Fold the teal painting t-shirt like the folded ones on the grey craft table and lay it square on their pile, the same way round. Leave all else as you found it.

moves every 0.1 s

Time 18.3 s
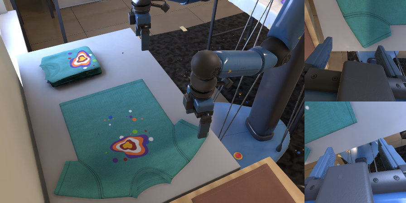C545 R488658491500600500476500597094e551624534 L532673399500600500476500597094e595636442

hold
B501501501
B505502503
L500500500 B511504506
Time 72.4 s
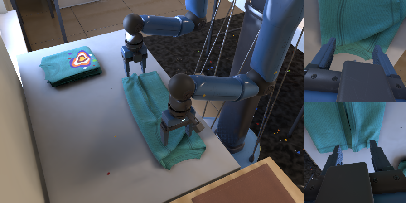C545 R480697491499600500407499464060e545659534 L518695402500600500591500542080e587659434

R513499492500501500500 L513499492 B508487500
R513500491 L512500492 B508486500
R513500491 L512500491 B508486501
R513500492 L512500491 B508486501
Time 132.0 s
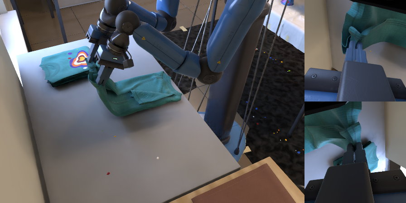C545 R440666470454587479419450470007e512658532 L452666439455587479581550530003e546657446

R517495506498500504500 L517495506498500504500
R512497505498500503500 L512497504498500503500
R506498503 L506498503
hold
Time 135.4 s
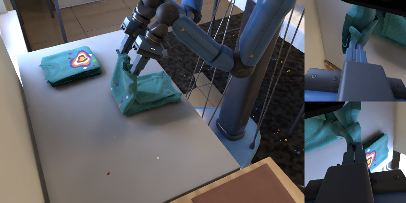C545 R469664481451584477421446471007e540659546 L481664450451584476579554529003e576658455

R512501505499500503500 L512501504499500503500
R518503507498500504500 L518502506498500505500
R522504509497500505500 L523504507498500506500
R523506509497500506500 L523506508498500506500
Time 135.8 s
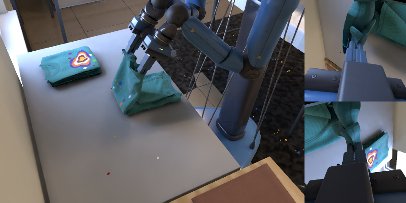C545 R476665484446580475424441473007e547659555 L489665453446580475575560528003e587659454

R522509509498500505500 L522508507498500505500
R522512509498500504500 L522512506498501504500
R522516509498500503500 L523516507498501503500
R522521510499500503500 L523521508499500503500
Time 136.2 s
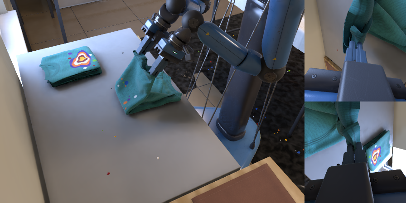C545 R485670487441576473428435475007e554657570 L497670455441576473572565525003e603658449

R522525510499500502500 L522525508499500503500
R519526508499500502500 L520526506499500502500
R515526506499500502500 L516525505499500502500
R512524505 L512524504
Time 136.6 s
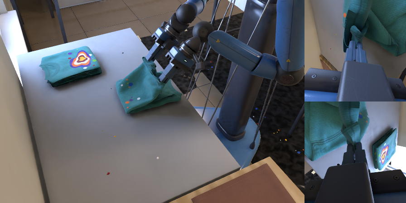C545 R495682491438573471431432476007e554653583 L507682459438573471569568524003e614655441

R510521504 L510522504
R508519503500499501500 L508520503500500501500
R506518503 L506518502
R504515502499500500500 L504514501
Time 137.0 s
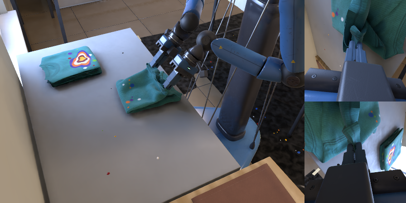C545 R498690493437572471432431475007e552651588 L511690460437572471568569524003e617654438

R502510501 L502510501
R501505500500500500500
L500501500
R500500500 L500500500
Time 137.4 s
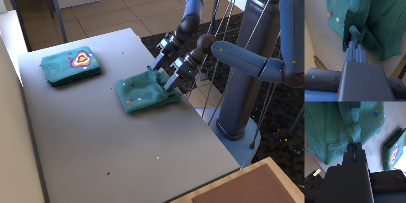C545 R499694493437572470432431476007e552651589 L512694460437572471568569524003e618654437

hold
R500501500 L500500500
R500504501 L500504500
R500508502 L501508500499500501500
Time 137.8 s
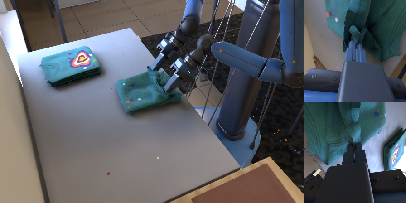C545 R499695493437572470432431476007e552651589 L512695460437572471568569524003e618654437

R500509502 L501509500
R500509502 L501509500
R501510502 L501510500
R501509502 L501509500
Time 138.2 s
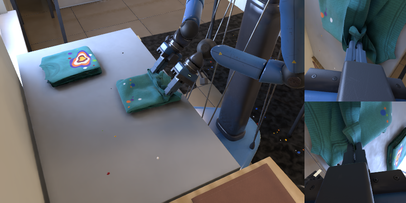C545 R499700494437572471432431476007e552650589 L512700460437572471568570524003e618654437

R500505501 L500505500
hold
R500500500500501500500
hold
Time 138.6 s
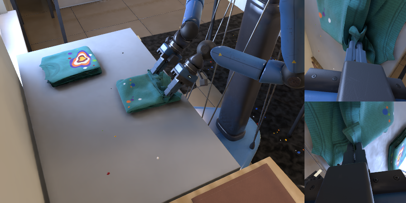C545 R499701494437572471432431476007e552650589 L512701460437572471568570524003e618654437

hold
R500499500500500500515 L500500500500500500517
hold
hold
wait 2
